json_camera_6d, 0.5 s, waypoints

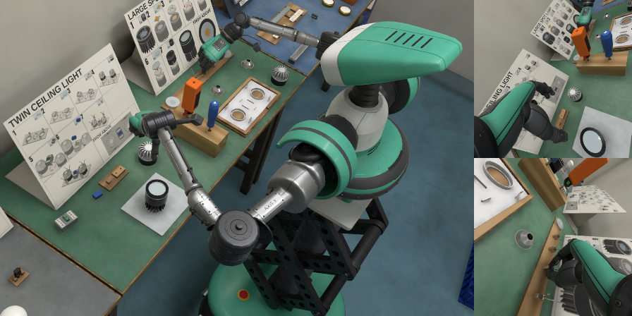R -114 -322 1997, -46 46 76, -53 54 -65, 0, tips 15 38 124, 16 56 126, 7 45 64, -10 42 57, -22 41 52. L -236 -45 1498, -19 61 77, 32 78 -54, 83, tips 15 2 125, 24 -95 125, 7 -96 125, -10 -41 66, -21 -39 59. Base. Camera 1384, 18 -62 -77
{"right": {"position": [-0.114, -0.322, 1.997], "rotation": [0.710, 0.705, 0.000, -0.534, 0.538, -0.652], "gripper": 0.000, "thumb": [0.015, 0.038, 0.124], "index": [0.016, 0.056, 0.126], "middle": [0.007, 0.045, 0.064], "ring": [-0.010, 0.042, 0.057], "little": [-0.022, 0.041, 0.052]}, "left": {"position": [-0.236, -0.045, 1.498], "rotation": [0.929, -0.143, 0.341, 0.319, 0.778, -0.542], "gripper": 0.083, "thumb": [0.015, 0.002, 0.125], "index": [0.024, -0.095, 0.125], "middle": [0.007, -0.096, 0.125], "ring": [-0.010, -0.041, 0.066], "little": [-0.021, -0.039, 0.059]}, "base": [0.000, 0.000, 0.000]}

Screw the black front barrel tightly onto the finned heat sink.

{"right": {"position": [-0.114, -0.320, 2.000], "rotation": [0.709, 0.705, 0.001, -0.534, 0.539, -0.651], "gripper": 0.001, "thumb": [0.016, 0.045, 0.122], "index": [0.017, 0.049, 0.123], "middle": [0.007, 0.045, 0.064], "ring": [-0.010, 0.042, 0.058], "little": [-0.021, 0.040, 0.053]}, "left": {"position": [-0.236, -0.045, 1.497], "rotation": [0.929, -0.143, 0.340, 0.319, 0.778, -0.542], "gripper": 0.083, "thumb": [0.015, 0.002, 0.125], "index": [0.024, -0.096, 0.125], "middle": [0.007, -0.096, 0.125], "ring": [-0.010, -0.040, 0.065], "little": [-0.022, -0.040, 0.059]}, "base": [0.000, 0.000, -0.001]}
